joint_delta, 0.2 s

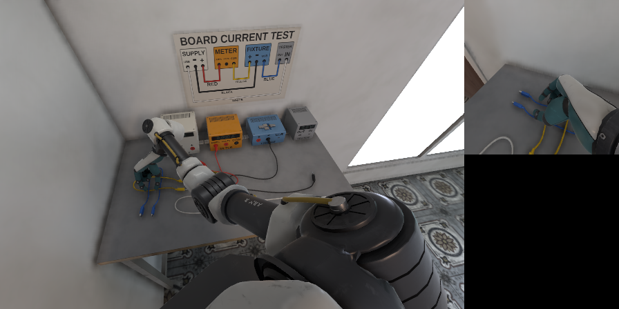R joints 43 -1 56 45 -96 -41, 538 -72 65, -40 25 -88, 53 85 0, 12, tips 15 27 125, 15 65 125, 7 44 75, -10 40 66, -21 39 60. Torso joints 435. Base. Head -40 49. Camera 54 -53 685, 50 -42 -75, -64 -77 0

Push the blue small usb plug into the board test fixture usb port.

R499502487500509490499t500500500i500500500m500500499r500500500l500500500 B500500500
